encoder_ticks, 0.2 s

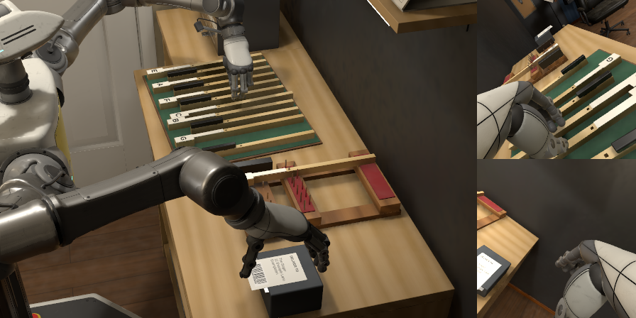R joints 47 128 -35 123 110 -54 25, 471 -511 288, 0 0 -100, 100 0 0, 104, tips 9 -10 133, 25 112 135, 7 113 135, -11 113 131. L joints 60 79 -52 105 121 -67 -51, 584 323 70, 0 -1 -100, -9 100 -1, 17, tips 16 -34 135, 26 -67 136, 7 -67 135, -11 -44 71. Torso joints 593. Base. Camera 228 -1284 1152, 17 76 -63, 97 -23 -1
2587,3499,1645,3442,3305,1437,2332,104,9,-10,133,25,112,135,7,113,135,-11,113,131,2731,2948,1453,3240,3423,1280,1470,17,16,-34,135,26,-67,136,7,-67,135,-11,-44,71,593,0,0,2048

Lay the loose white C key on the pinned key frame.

2587,3499,1646,3442,3304,1437,2333,104,9,-10,133,25,112,135,7,113,135,-11,113,131,2725,2952,1453,3240,3423,1280,1466,17,15,-34,135,26,-67,136,7,-67,135,-11,-44,72,593,0,0,2048
